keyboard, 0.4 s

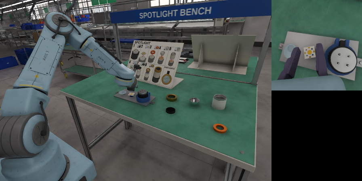R -32 377 790, 21 63 74, 96 0 -27, 37. Base. Camera 457, -4 46 89, 100 8 0

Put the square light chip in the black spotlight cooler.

> a10 f33 w4
